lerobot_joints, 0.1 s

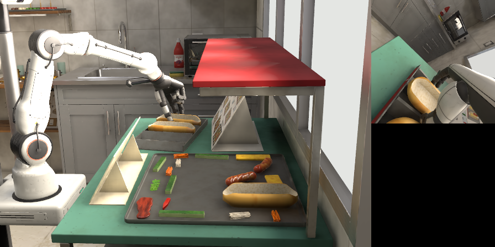R joints -43 9 101 5 34 -59, 519 449 56, 34 -8 -94, 22 98 0, 93, tips 22 8 177, 33 120 179, 9 125 178, -14 60 80, -32 59 72. Torso joints 341. Base. Camera 720 -1405 540, -8 96 -27, 100 8 -2
{"j1.pos": -42.7, "j2.pos": 9.0, "j3.pos": 101.3, "j4.pos": 4.6, "j5.pos": 34.2, "j6.pos": -59.3, "grip.pos": 68, "thumb_x.pos": 21.5, "thumb_y.pos": 8.3, "thumb_z.pos": 176.9, "index_x.pos": 33.0, "index_y.pos": 120.1, "index_z.pos": 179.0, "middle_x.pos": 9.0, "middle_y.pos": 124.8, "middle_z.pos": 178.1, "ring_x.pos": -14.3, "ring_y.pos": 60.0, "ring_z.pos": 79.8, "little_x.pos": -31.8, "little_y.pos": 59.2, "little_z.pos": 72.3, "t1.pos": 341.2, "forward.pos": 0.0, "left.pos": 0.0, "turn_left.pos": 0.0}

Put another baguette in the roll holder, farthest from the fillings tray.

{"j1.pos": -42.8, "j2.pos": 9.2, "j3.pos": 101.2, "j4.pos": 4.3, "j5.pos": 34.1, "j6.pos": -58.9, "grip.pos": 77, "thumb_x.pos": 21.5, "thumb_y.pos": 4.3, "thumb_z.pos": 176.9, "index_x.pos": 35.0, "index_y.pos": 136.1, "index_z.pos": 176.9, "middle_x.pos": 8.9, "middle_y.pos": 125.0, "middle_z.pos": 178.1, "ring_x.pos": -14.5, "ring_y.pos": 60.1, "ring_z.pos": 79.8, "little_x.pos": -32.1, "little_y.pos": 59.2, "little_z.pos": 72.4, "t1.pos": 341.1, "forward.pos": 0.2, "left.pos": 0.2, "turn_left.pos": 0.0}
